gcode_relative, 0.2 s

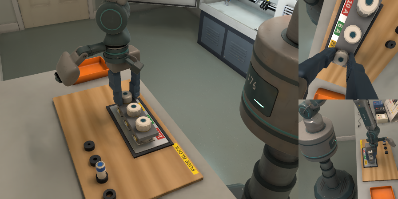R 525 -98 72, 0 1 -100, 92 39 0, 37. Camera 569 567 566, -15 -79 -60, -98 19 0

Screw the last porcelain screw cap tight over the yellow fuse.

G91 G1 X0.3 Y-7.5 Z-0.3 A0.1 B0.1 C-23.4 S25.7
